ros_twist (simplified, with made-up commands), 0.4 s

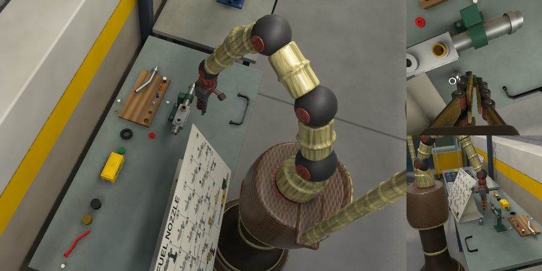R 443 -318 199, 0 -1 -100, -38 -92 1, 4. Base. Camera 374 526 1556, 2 -46 -89, -97 -23 9

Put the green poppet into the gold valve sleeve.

twist: {linear: {x: 0.161, y: 0.049, z: 0.162}, angular: {x: -0.01, y: -0.01, z: 0.59}}
gripper: {position: 0.000}
cmd_vel: {linear: {x: 0.000, y: 0.000}, angular: {z: 0.000}}
